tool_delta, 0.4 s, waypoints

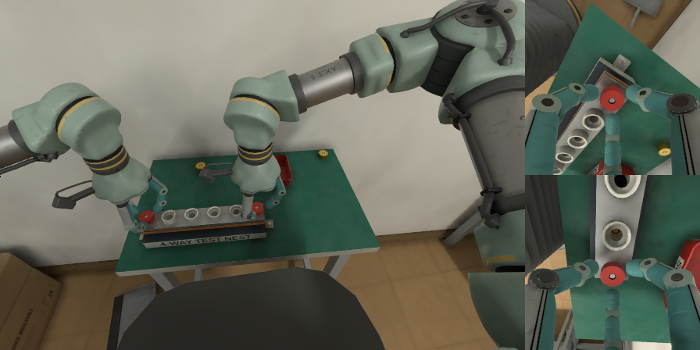R -12 415 305, 0 100 0, 33 0 94, 37, tips 0 -26 147, 23 13 146, -23 13 147. L -255 415 281, 0 100 0, -94 0 35, 36, tips 0 26 146, 23 -13 146, -23 -13 147. Base. Camera 502, 0 72 69, 100 0 0

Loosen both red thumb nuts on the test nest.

R500500500499500627499i500500500m501500500 L500501500500500627501t500499500i500500500m500500500 B500500500
